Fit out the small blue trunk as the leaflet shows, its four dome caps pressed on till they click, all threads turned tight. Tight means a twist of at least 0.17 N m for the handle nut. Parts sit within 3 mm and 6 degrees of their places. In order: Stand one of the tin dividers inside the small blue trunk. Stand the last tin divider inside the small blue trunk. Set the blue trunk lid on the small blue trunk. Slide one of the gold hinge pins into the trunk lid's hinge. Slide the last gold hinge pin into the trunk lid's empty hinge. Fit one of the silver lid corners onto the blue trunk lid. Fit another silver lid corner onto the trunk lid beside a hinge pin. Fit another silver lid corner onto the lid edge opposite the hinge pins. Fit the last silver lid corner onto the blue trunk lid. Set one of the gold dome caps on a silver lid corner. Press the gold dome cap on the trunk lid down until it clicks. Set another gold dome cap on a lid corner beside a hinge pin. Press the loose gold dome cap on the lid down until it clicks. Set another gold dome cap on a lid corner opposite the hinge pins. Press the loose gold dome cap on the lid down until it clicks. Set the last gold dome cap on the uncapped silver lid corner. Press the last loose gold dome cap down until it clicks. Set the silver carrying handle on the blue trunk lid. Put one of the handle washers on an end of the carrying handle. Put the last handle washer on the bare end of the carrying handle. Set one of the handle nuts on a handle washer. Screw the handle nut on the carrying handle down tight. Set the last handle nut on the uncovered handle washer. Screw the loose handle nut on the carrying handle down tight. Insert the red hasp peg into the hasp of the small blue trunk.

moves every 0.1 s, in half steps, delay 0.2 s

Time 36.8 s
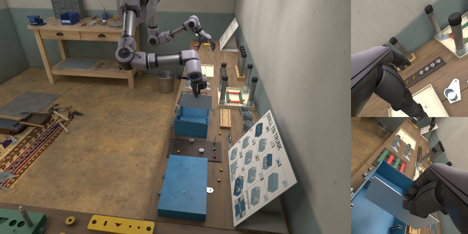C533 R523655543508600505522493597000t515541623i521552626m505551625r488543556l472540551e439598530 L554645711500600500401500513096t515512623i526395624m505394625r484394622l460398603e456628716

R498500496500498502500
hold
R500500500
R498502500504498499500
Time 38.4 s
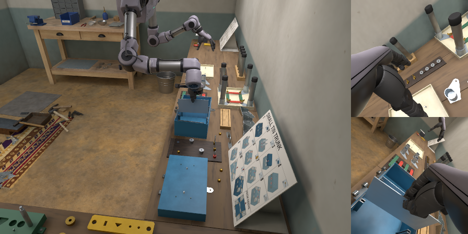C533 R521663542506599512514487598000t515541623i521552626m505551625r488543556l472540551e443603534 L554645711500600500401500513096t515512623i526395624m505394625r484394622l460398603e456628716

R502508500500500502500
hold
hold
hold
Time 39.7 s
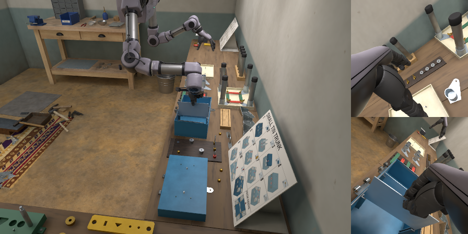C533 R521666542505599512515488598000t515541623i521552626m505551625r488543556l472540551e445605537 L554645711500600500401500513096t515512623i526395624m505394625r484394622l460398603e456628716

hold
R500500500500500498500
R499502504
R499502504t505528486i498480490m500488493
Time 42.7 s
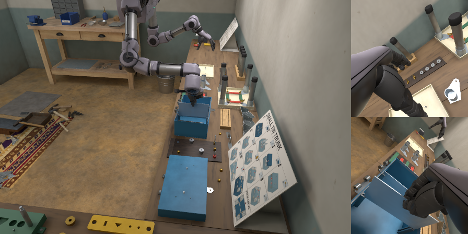C533 R521667542509599512515486598000t515541623i521551626m505551625r488543556l472540551e443605536 L554645711500600500401500513096t515512623i526395624m505394625r484394622l460398603e456628716

hold
R498500500
R498500498501500504500
hold
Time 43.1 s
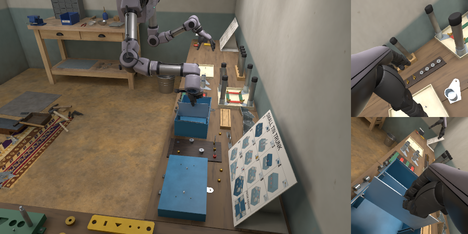C533 R521667542509599512515486598000t515541623i521551626m505551625r488543556l472540551e443605536 L554645711500600500401500513096t515512623i526395624m505394625r484394622l460398603e456628716

R502498500500500502500
R502500500501500504500
R502504500
R504504499501500504500
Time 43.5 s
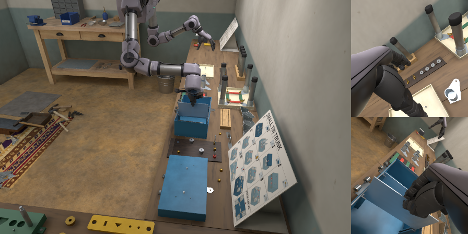C533 R521667542506599513516486598000t515541623i521551626m505551625r488543556l472540551e444605537 L554645711500600500401500513096t515512623i526395624m505394625r484394622l460398603e456628716

R504502499501500504500
hold
hold
hold
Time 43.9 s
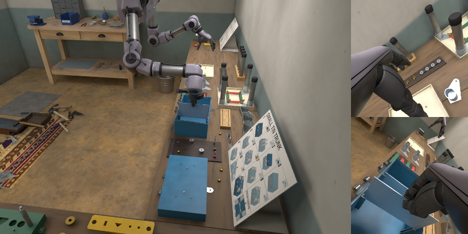C533 R522668542504599513516486598000t515541623i521551626m505551625r488543556l472540551e446606538 L554645711500600500401500513096t515512623i526395624m505394625r484394622l460398603e456628716

R500518500
R502538498500500502500
R502546500
R502542500
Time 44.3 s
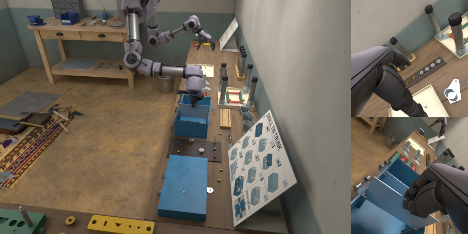C533 R522672542503599514516486598000t515541623i521551626m505551625r488543556l472540551e448608540 L554645711500600500401500513096t515512623i526395624m505394625r484394622l460398603e456628716

R502542498500498502500
R502542498
R502532500
R498522500
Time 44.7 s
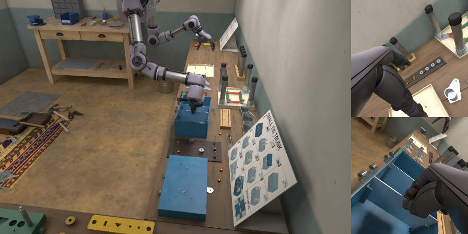C533 R522682542502599514515485598000t515541623i521551626m505551625r488543556l472540551e454611545 L554645711500600500401500513096t515512623i526395624m505394625r484394622l460398603e456628716

hold
hold
hold
hold
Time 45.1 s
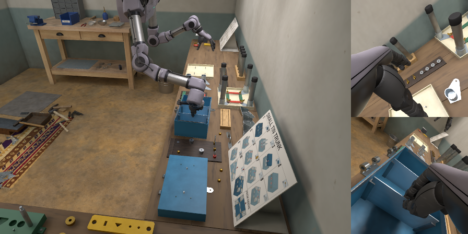C533 R522685542502599514515486598000t515541623i521551626m505551625r488543556l472540551e455612546 L554645711500600500401500513096t515512623i526395624m505394625r484394622l460398603e456628716

R500500500t504521491i499484493m500491496
Rt501507498i500495498m500497499
Rt500499500i500501500m500501500
hold
Ri500501500
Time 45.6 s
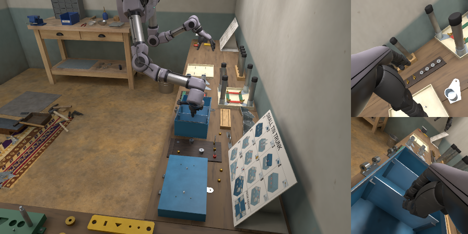C533 R522685542502599514515486598000t515539624i521552626m505552625r488543556l472540551e455612546 L554645711500600500401500513096t515512623i526395624m505394625r484394622l460398603e456628716

Rt500500499m500501500
Rt500498500i500503500m500503500
Rt500493500i501508499m500508500r500499503l500499502
Rr500498506l500499504
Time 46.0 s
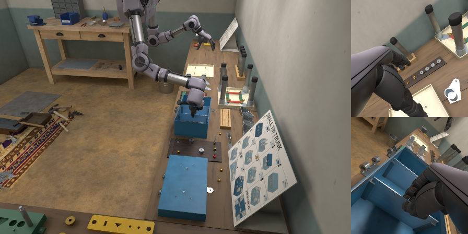C533 R522685542502599514515486598002t515537624i521554626m505554625r488543556l472540551e455612546 L554645711500600500401500513096t515512623i526395624m505394625r484394622l460398603e456628716

Rr500497507l500499504
Rt500500501r500498506l500499505
Rr500499504l500499504
Rl500499504
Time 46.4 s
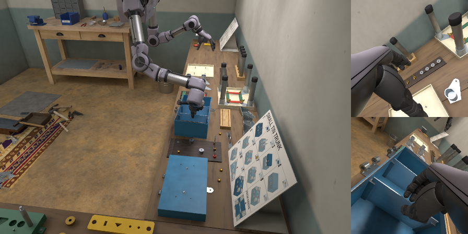C533 R522685542502599514515486598015t515531624i522561625m505561625r489540563l473539556e455612546 L554645711500600500401500513096t515512623i526395624m505394625r484394622l460398603e456628716

hold
Rr500500501
R500498500
R500482500
R500464500
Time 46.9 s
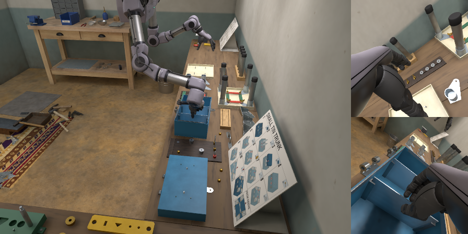C533 R522685542502599514515486598014t515533625i522562625m505561625r489540566l473538560e455612546 L554645711500600500401500513096t515512623i526395624m505394625r484394622l460398603e456628716

R500456498
R500456500
R500458500
R500466500
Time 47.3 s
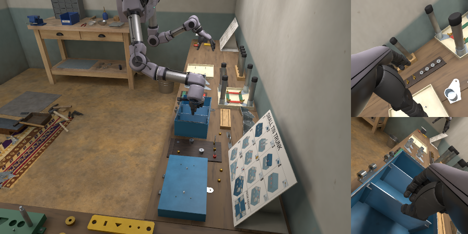C533 R522677542502599514515486598014t515533625i522562625m505561625r489540566l473538560e451610542 L554645711500600500401500513096t515512623i526395624m505394625r484394622l460398603e456628716

R500480500
hold
hold
hold
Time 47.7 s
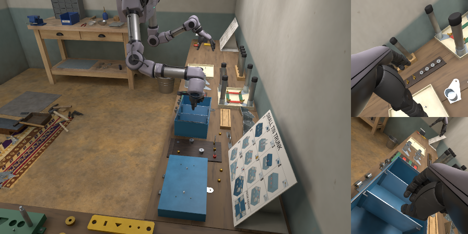C533 R522671542502599514515486598014t515533625i522562625m505561625r489540566l473538560e449608540 L554645711500600500401500513096t515512623i526395624m505394625r484394622l460398603e456628716

Lm500501500
Lm500515500r501508501l500501501
Lm500547485r503538496l504520506
Li500501500m500555465r505562470l511551497
Lm500541453r504552450l512561470
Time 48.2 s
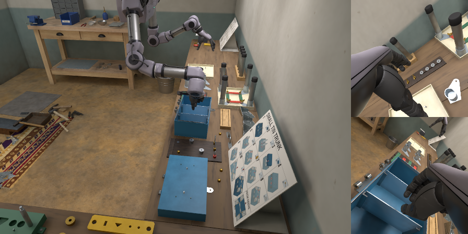C533 R522671542502599514515486598014t515533625i522562625m505561625r489540566l473538560e449608540 L554645711500600500401500513092t515512623i526395624m505415623r485408623l462404606e456628716

Lm500517465r501526455l507539452
Lr500505474l502513464
Lm500501495
Lr500499495l500500495
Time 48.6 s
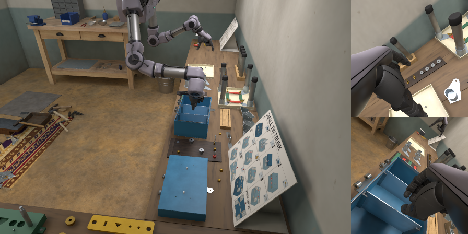C533 R522671542502599514515486598014t515533625i522562625m505561625r489540566l473538560e449608540 L554645711500600500401500513071t515512623i526396624m505456576r489461571l473463565e456628716

Rt500498500i500502501
Rt500489502i501513503m500493494
Rt500474502i503527503m500482476
Rt500465500i503535500m500483460
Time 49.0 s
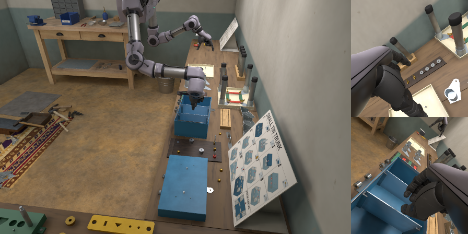C533 R522671542502599514515486598018t515530625i522566627m505559624r489540566l473538560e449608540 L554645711500600500401500513071t515512623i526396624m505456575r489460566l473463560e456628716

Rt500467496i503529496m500491463
Rt500479496m500500475
hold
hold
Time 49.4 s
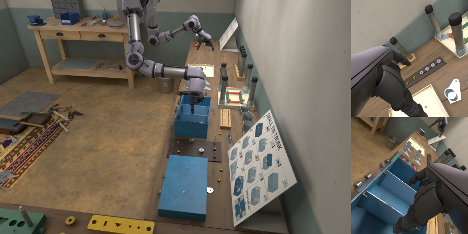C533 R522671542502599514515486598067t515491624i526603625m505543579r489540566l473538560e449608540 L554645711500600500401500513071t515512623i526396624m505456575r489460566l473463560e456628716

Rm500500498
hold
R505494509498508500500
R515484524498520502500
R526474545498532502500
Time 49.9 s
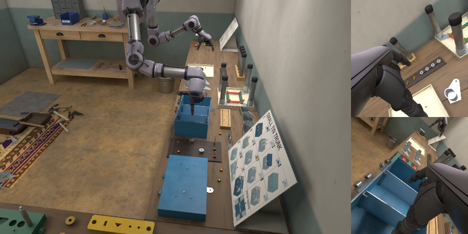C533 R523671542502599513518487598071t515488623i526605624m505544574r489540566l473538560e448608540 L554645711500600500401500513071t515512623i526396624m505456575r489460566l473463560e456628716

R537462564496544501500
R542456575496550502500
R544454577498552502500
R546454577498552500500
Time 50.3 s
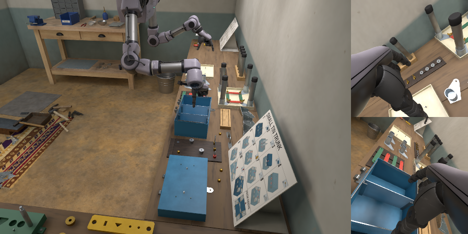C533 R530663555503599510546490588071t515488623i526605624m505544574r489540566l473538560e441611543 L554645711500600500401500513071t515512623i526396624m505456575r489460566l473463560e456628716

R544454577496552501500
R544456577496552502500
R546454579496554502500
R541460567496548501500
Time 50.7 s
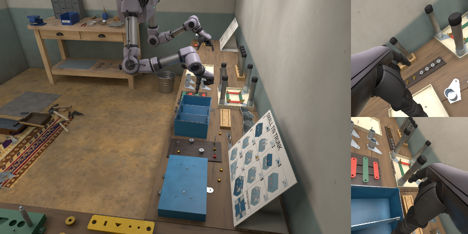C533 R540653571505600506577493563071t515488623i526605624m505544574r489540566l473538560e442622562 L554645711500600500401500513071t515512623i526396624m505456575r489460566l473463560e456628716

R531470552496536501500
R519480534498522502500
R508490515498510502500
hold
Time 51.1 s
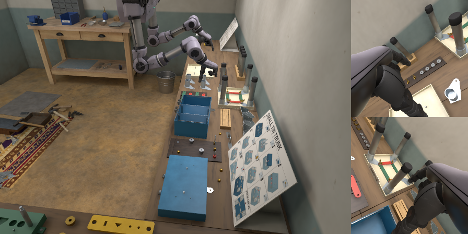C533 R547646583505600503592494539071t515488623i526605624m505544574r489540566l473538560e451628590 L554644711500600500401500513071t515512623i526396624m505456575r489460566l473463560e456628716

hold
hold
B500499500
B499495500
B498490500
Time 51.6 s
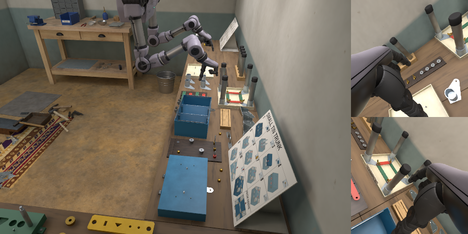C533 R547646583505600502592495538071t515488623i526605624m505544574r489540566l473538560e451628591 L554645711500600500401500513071t515512623i526396624m505456575r489460566l473463560e456628716

B496484500
B495479500
B493474500
B492470500
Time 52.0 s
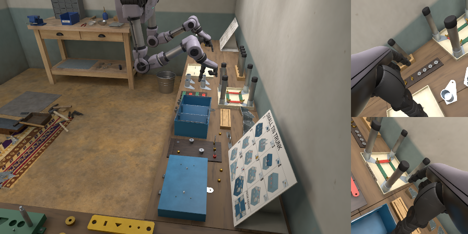C533 R544646577505600502592495538071t515488623i526605624m505544574r489540566l473538560e449628585 L552644705500600500401500513071t515512623i526396624m505456575r489460566l473463560e454628710

B491464499
R500500498 B491459499
B490456500
B489452500
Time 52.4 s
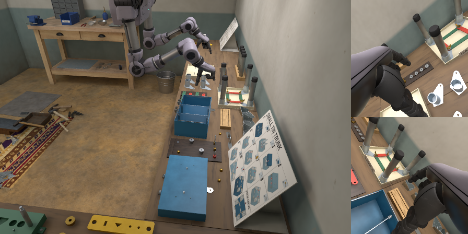C533 R539646562505600502592495538071t515488623i526605624m505544574r489540566l473538560e443628570 L546645690500600500401500513071t515512623i526396624m505456575r489460566l473463560e449628695

B487447500
B486444500
B486441500
B485438499
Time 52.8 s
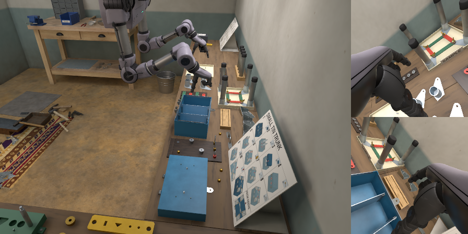C533 R531646540505600502592495538071t515488623i526605624m505544574r489540566l473538560e435628549 L538644668500600500401500513071t515512623i526396624m505456575r489460566l473463560e440628674

B484435499
B484433500
B484432500
B483429500
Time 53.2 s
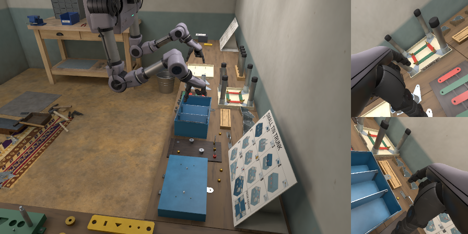C533 R520646513505600502592495538071t515488623i526605624m505544574r489540566l473538560e425628522 L528645641500600500401500513071t515512623i526396624m505456575r489460566l473463560e430628647

B483429499
B483429499
B483429500
B483428500
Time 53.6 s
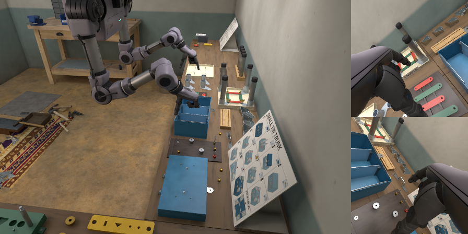C533 R509646483505600502592495538071t515488623i526605624m505544574r489540566l473538560e413628492 L517645611500600500401500513071t515512623i526396624m505456575r489460566l473463560e419628617

B483427500
B483429499
B484432499
B484432500
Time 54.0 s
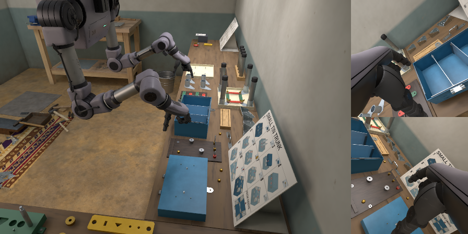C533 R497646453505600502592495538071t515488623i526605624m505544574r489540566l473538560e402628462 L505645581500600500401500513071t515512623i526396624m505456575r489460566l473463560e408628587

B484436500
B485437500
B486440499
R502500502 B486442499
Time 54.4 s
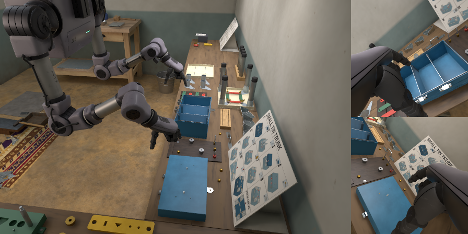C533 R486646425505600502592495538071t515488623i526605624m505544574r489540566l473538560e391628434 L495645553500600500401500513071t515512623i526396624m505456575r489460566l473463560e397628559

B487446500
B488451500
B489455500
B490460500
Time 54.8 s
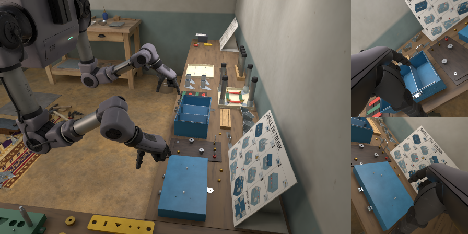C533 R478646402505600502592495538071t515488623i526605624m505544574r489540566l473538560e382628411 L486645530500600500401500513071t515512623i526396624m505456575r489460566l473463560e388628536

B491463500
B493468499
B494473499
B495479500
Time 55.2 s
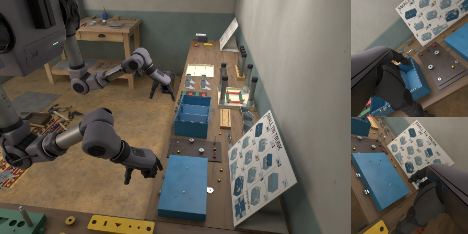C533 R471646386505600502593495538071t515488623i526605624m505544574r489540566l473538560e376628396 L480645514500600500401500514071t515512623i526396624m505456575r489460566l473463560e382628521

B496484500
B497488500
hold
hold
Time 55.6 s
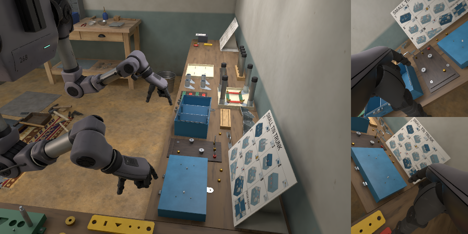C533 R469646379505600502593495538071t515488623i526605624m505544574r489540566l473538560e373628389 L477645507500600500401500514071t515512623i526396624m505456575r489460566l473463560e380628513

hold
hold
hold
hold
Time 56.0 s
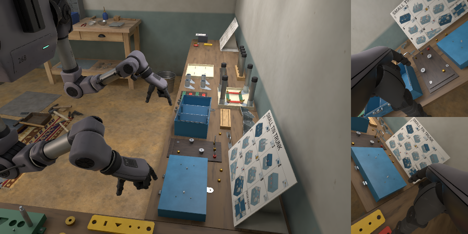C533 R469646379505600502593495538071t515488623i526605624m505544574r489540566l473538560e373628388 L477645507500600500401500514071t515512623i526396624m505456575r489460566l473463560e379628513

hold
R514518502506508501500 L512516488496500501500
R531538504512516502500 L527532474490498501500
R545556504519522503500 L543548462484496500500
